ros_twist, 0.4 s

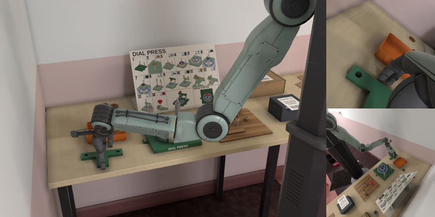R 535 397 803, 0 0 -100, 94 -35 0, 104, tips 19 -6 149, 31 117 150, 8 118 150, -13 48 80. Base. Camera -532 768 1588, 76 -45 -47, -52 -85 -1

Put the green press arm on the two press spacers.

twist: {linear: {x: 0.000, y: -0.001, z: -0.008}, angular: {x: 0.00, y: 0.00, z: 0.00}}
gripper: {position: 0.104}
thumb: {thumb_x: 0.000, thumb_y: 0.000, thumb_z: 0.000}
index: {index_x: 0.000, index_y: 0.000, index_z: 0.000}
middle: {middle_x: 0.000, middle_y: 0.000, middle_z: 0.000}
ring: {ring_x: 0.000, ring_y: 0.000, ring_z: 0.000}
cmd_vel: {linear: {x: 0.000, y: 0.000}, angular: {z: 0.000}}
